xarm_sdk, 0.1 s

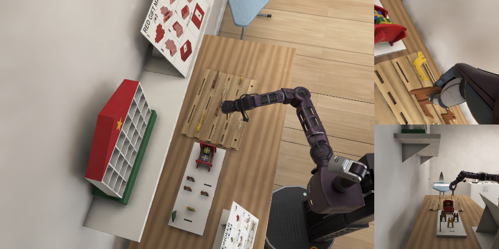R 474 -478 199, -2 -26 -96, 100 -9 0, 1, tips 12 32 105, 17 47 105, 4 46 105, -10 58 103, -23 59 92. Base. Camera 577 332 1794, 7 -42 -90, -100 1 -8
arm.set_servo_cartesian([474.1, -478.0, 198.6, 179.9, 15.3, 84.7])
arm.set_gripper_position(15)
arm.move_thumb(12.0, 32.5, 104.6)
arm.move_index(16.5, 46.8, 105.5)
arm.move_middle(4.1, 46.3, 105.1)
arm.move_ring(-10.4, 58.0, 102.6)
arm.move_little(-23.3, 59.3, 91.5)
base.move(0.0, 0.0, 0.0)

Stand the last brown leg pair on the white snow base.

arm.set_servo_cartesian([496.0, -415.8, 200.1, 179.9, 15.2, 93.2])
arm.set_gripper_position(0)
arm.move_thumb(11.8, 45.0, 100.1)
arm.move_index(16.5, 40.8, 103.4)
arm.move_middle(4.1, 41.5, 102.7)
arm.move_ring(-10.4, 58.5, 102.6)
arm.move_little(-23.2, 59.8, 91.8)
